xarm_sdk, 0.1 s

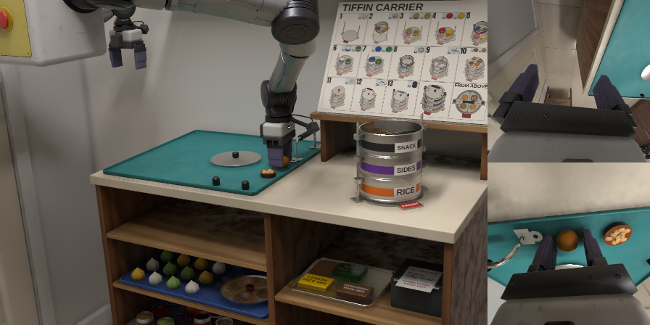R 505 -286 27, 0 0 -100, -98 -19 0, 47. L 559 300 238, 0 0 -100, 0 -100 0, 94. Base. Camera -860 -1215 532, 76 58 -29, 60 -80 -5
right.set_servo_cartesian([505.1, -286.3, 26.9, 179.9, 0.0, -78.9])
right.set_gripper_position(422)
left.set_servo_cartesian([559.1, 299.8, 238.5, 180.0, 0.0, 0.0])
left.set_gripper_position(850)
base.move(0.0, 0.0, 0.0)

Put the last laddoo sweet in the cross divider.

right.set_servo_cartesian([505.1, -286.5, 27.2, 179.9, 0.0, -78.9])
right.set_gripper_position(395)
left.set_servo_cartesian([559.0, 299.7, 238.5, 179.9, 0.0, 0.0])
base.move(-0.1, 0.0, 0.0)
